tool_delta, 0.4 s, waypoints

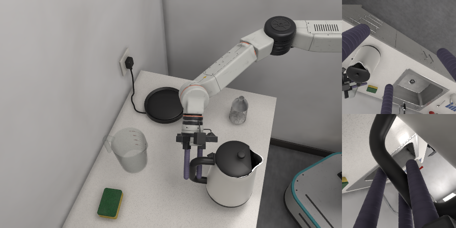R 15 908 414, -7 57 -82, 100 4 -6, 36. L 417 605 277, 0 100 0, 46 0 -89, 116. Camera 1063, -4 81 58, 100 5 0

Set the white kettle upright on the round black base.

R508494481499500511491 L502501499
